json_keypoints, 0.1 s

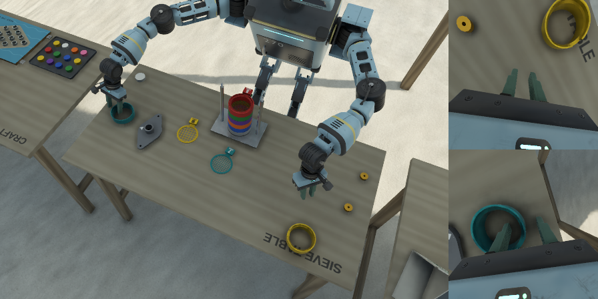R 626 -607 24, 26 -5 -97, -16 -99 1, 53. L 696 317 82, 18 18 -97, 70 -72 -1, 24. Base. Camera 1297 247 1241, -48 -22 -85, -42 91 1
{"right": {"points": [595.0, -601.9, 139.6, 631.6, -571.5, 23.5, 620.0, -643.5, 23.9]}, "left": {"points": [675.0, 295.2, 197.6, 711.9, 301.3, 81.4, 681.1, 333.0, 81.7]}, "base": [0.0, 0.0, 0.000]}

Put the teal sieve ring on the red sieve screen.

{"right": {"points": [595.9, -601.9, 139.9, 628.3, -591.3, 23.7, 623.1, -623.8, 23.9]}}
